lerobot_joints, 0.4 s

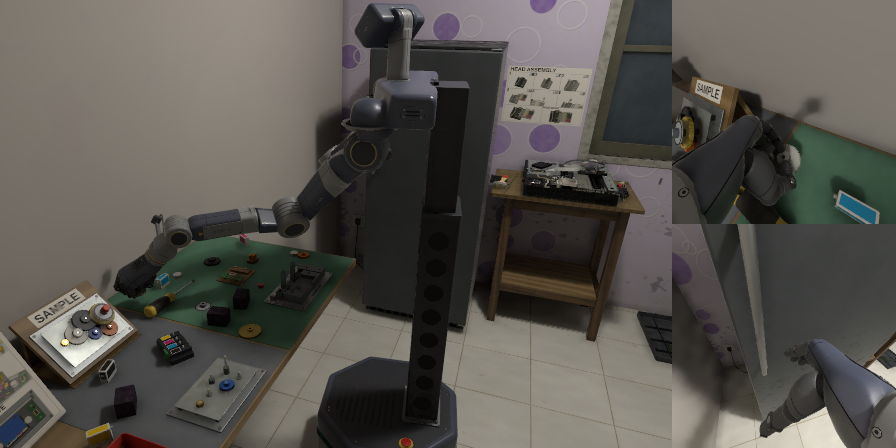R joints 36 50 71 85 -35 -55 31, 180 -765 136, 40 -36 -84, -67 -75 0, 96, tips 15 -12 123, 21 106 124, 4 106 125, -13 107 122, -28 104 102. L joints -1 47 45 51 -20 -48 14, 684 374 37, 24 -25 -94, -73 -69 0, 5, tips 18 -32 106, 18 -60 108, 7 -44 67, -10 -42 59, -22 -41 54. Torso joints 634. Base. Camera -71 1358 733, 18 -90 -40, -98 -20 1
{"right_j1.pos": 36.1, "right_j2.pos": 49.8, "right_j3.pos": 70.9, "right_j4.pos": 84.8, "right_j5.pos": -35.4, "right_j6.pos": -54.8, "right_j7.pos": 30.6, "right_grip.pos": 100, "right_thumb_x.pos": 14.9, "right_thumb_y.pos": -12.1, "right_thumb_z.pos": 123.1, "right_index_x.pos": 21.1, "right_index_y.pos": 105.7, "right_index_z.pos": 124.2, "right_middle_x.pos": 4.0, "right_middle_y.pos": 106.3, "right_middle_z.pos": 125.3, "right_ring_x.pos": -12.5, "right_ring_y.pos": 106.7, "right_ring_z.pos": 121.6, "right_little_x.pos": -28.1, "right_little_y.pos": 104.4, "right_little_z.pos": 102.2, "left_j1.pos": -1.5, "left_j2.pos": 47.4, "left_j3.pos": 45.3, "left_j4.pos": 50.7, "left_j5.pos": -20.0, "left_j6.pos": -48.0, "left_j7.pos": 13.7, "left_grip.pos": 5, "left_thumb_x.pos": 17.9, "left_thumb_y.pos": -31.7, "left_thumb_z.pos": 105.8, "left_index_x.pos": 18.1, "left_index_y.pos": -59.9, "left_index_z.pos": 108.0, "left_middle_x.pos": 6.6, "left_middle_y.pos": -43.5, "left_middle_z.pos": 67.2, "left_ring_x.pos": -9.6, "left_ring_y.pos": -41.6, "left_ring_z.pos": 59.5, "left_little_x.pos": -21.7, "left_little_y.pos": -40.8, "left_little_z.pos": 54.3, "t1.pos": 633.5, "forward.pos": 0.0, "left.pos": 0.0, "turn_left.pos": 0.0}

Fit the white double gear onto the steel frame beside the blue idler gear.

{"right_j1.pos": 36.1, "right_j2.pos": 49.8, "right_j3.pos": 70.9, "right_j4.pos": 84.8, "right_j5.pos": -35.4, "right_j6.pos": -54.8, "right_j7.pos": 30.6, "right_grip.pos": 100, "right_thumb_x.pos": 14.9, "right_thumb_y.pos": -12.0, "right_thumb_z.pos": 123.1, "right_index_x.pos": 21.1, "right_index_y.pos": 105.6, "right_index_z.pos": 124.3, "right_middle_x.pos": 3.9, "right_middle_y.pos": 106.3, "right_middle_z.pos": 125.3, "right_ring_x.pos": -12.6, "right_ring_y.pos": 106.7, "right_ring_z.pos": 121.6, "right_little_x.pos": -28.2, "right_little_y.pos": 104.3, "right_little_z.pos": 102.2, "left_j1.pos": -4.0, "left_j2.pos": 45.9, "left_j3.pos": 46.0, "left_j4.pos": 66.9, "left_j5.pos": -22.7, "left_j6.pos": -59.7, "left_j7.pos": 17.8, "left_grip.pos": 3, "left_thumb_x.pos": 17.9, "left_thumb_y.pos": -32.4, "left_thumb_z.pos": 105.1, "left_index_x.pos": 19.0, "left_index_y.pos": -57.2, "left_index_z.pos": 106.7, "left_middle_x.pos": 6.6, "left_middle_y.pos": -43.5, "left_middle_z.pos": 68.2, "left_ring_x.pos": -9.6, "left_ring_y.pos": -41.5, "left_ring_z.pos": 60.4, "left_little_x.pos": -21.2, "left_little_y.pos": -40.2, "left_little_z.pos": 54.0, "t1.pos": 633.5, "forward.pos": 0.1, "left.pos": 0.2, "turn_left.pos": 0.0}
